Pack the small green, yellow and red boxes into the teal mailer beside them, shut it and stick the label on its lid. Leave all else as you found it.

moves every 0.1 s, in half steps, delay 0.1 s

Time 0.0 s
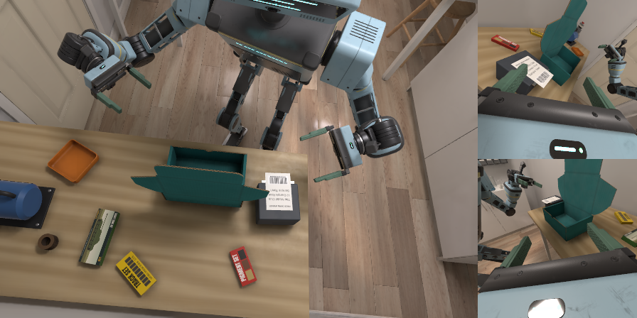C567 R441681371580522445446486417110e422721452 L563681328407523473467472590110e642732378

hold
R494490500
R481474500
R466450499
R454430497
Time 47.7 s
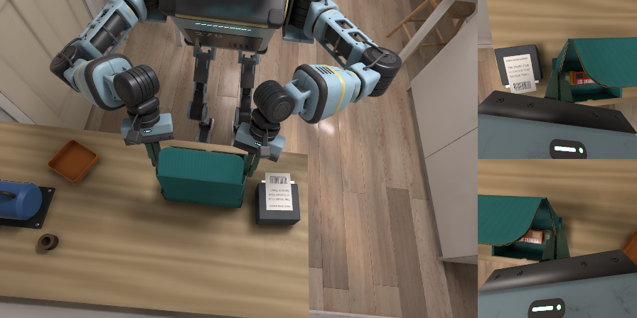C567 R463679321507589455401500485002e403667384 L521677315486588455405500530002e597641372

R519510513487534500500e506480496 L483510518489466501500
R514520526472524501500 L490518530475478504500
R509532535460510501500 L497530539463490504500
R505544542451502502500 L502542545454498504500
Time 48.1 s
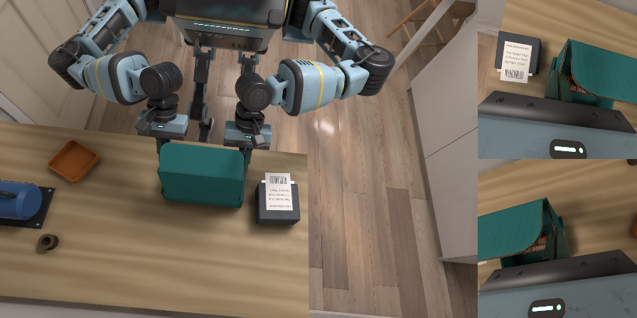C567 R467681324493583445401500512002e404663383 L518678319498583444400500504002e593639371

R504552539448500504500 L502552545451502502500
R503556535450500504500e474526521 L502556539453502503500e501538492
R504550525461498504500e481502513 L501548528463502502500e491536490
R503540516476498502516e490494505 L498538518474502502500e487532487
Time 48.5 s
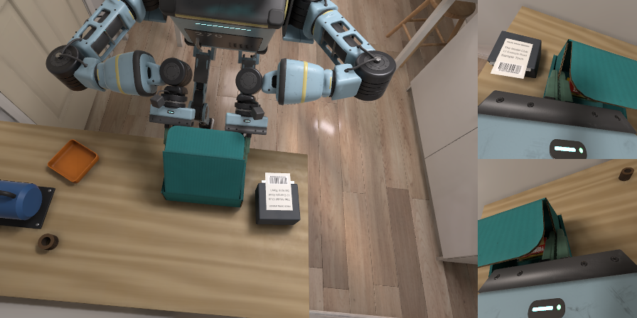C567 R468690333491554416401503513002e396671388 L518687328496554416400497503002e596645371

R502526507489498501500e497498501 L499524510487500500500
hold
hold
L498504499
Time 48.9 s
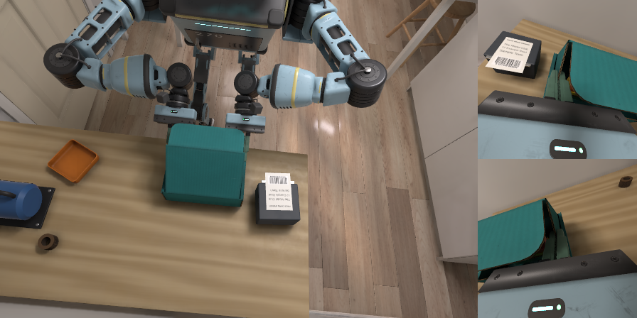C567 R468694335491541409401504512002e395671389 L518692330496541409400496503002e594650369

R501502498504500501500 L498504499504502499500
hold
hold
R499492515e501482498
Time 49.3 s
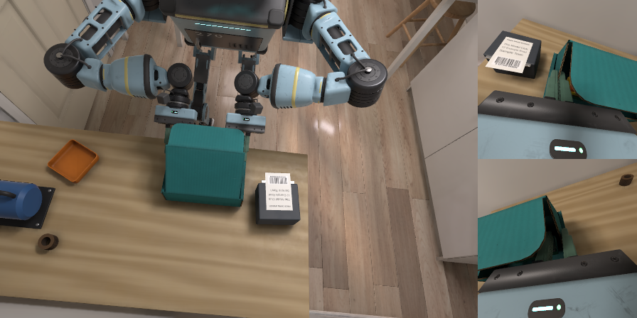C567 R468695335491543410401504512018e396671389 L518692330495541409400496503002e595650369

R499486529e497464497
R481480532e483448507
R459478526502500501540e463450523
R437470519505494504540e432456551
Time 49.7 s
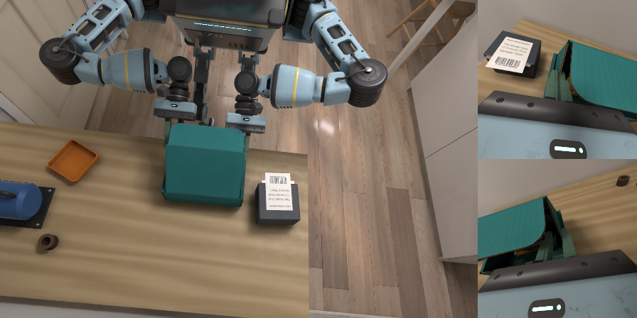C567 R467692340491543410401503511018e394664389 L518692330495541409400496504002e595649369

R426466513509484510539e415462577
R442464510517472518500
R466464507526464523500
R484464505530460525500
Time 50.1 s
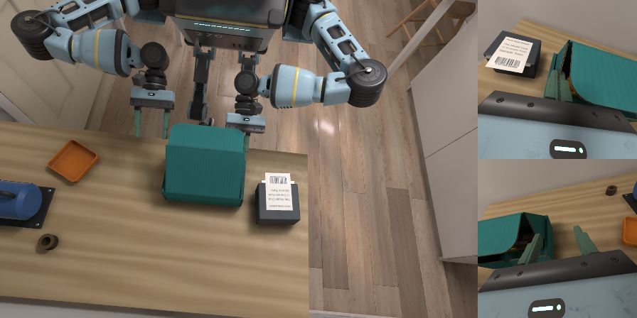C567 R453685343498549413400495500065e378655403 L518692330495541409400496503002e595650369

R491464503530460525500
R497464503530460523500
R503462503531458521500
R515462501532458519500e509460497
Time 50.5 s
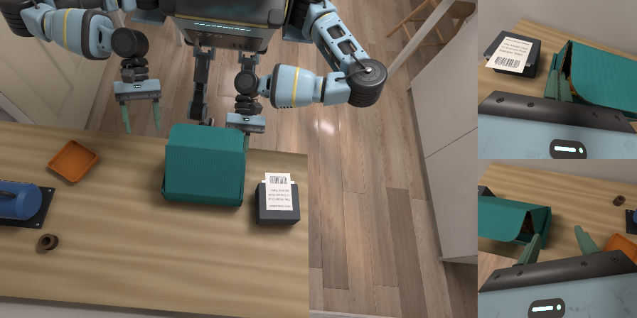C567 R451677344511568427407481468065e372646412 L518692330495541409400496504002e595650369

R526464498530456517500e526460479
R544470496531454515500
R557476494530454512500
R575482490527452509500
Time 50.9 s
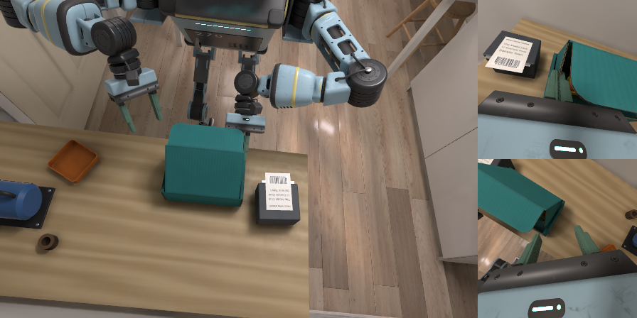C567 R456669344522584450425481436065e377638408 L518692330495542409400496504002e595650369

R587492487525452506500
R596502484524450504500
R599510481520450503500
R597518482516450501500e594508441
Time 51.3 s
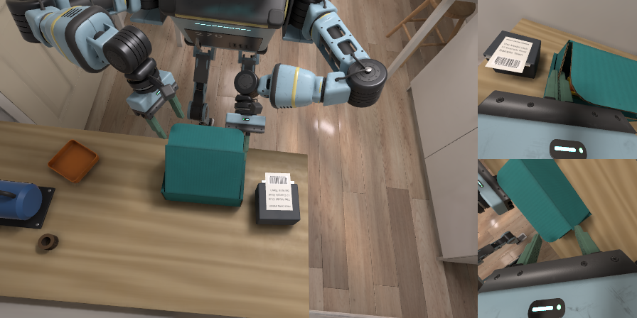C567 R474667341531593478455494411065e394636393 L518692330495542409400496504002e594650369

R588520483515454501500e590510452
R568520487511464499500
R546514490507476498500
R521508494503488499500
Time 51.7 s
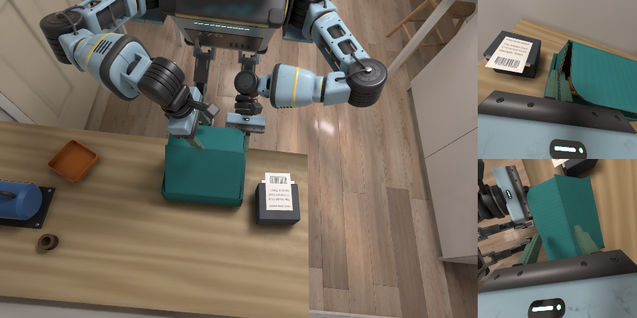C567 R493671338534594500487505401065e413638382 L518692330495542409400496504002e594649369

R507502498
hold
hold
R498510499502500501500
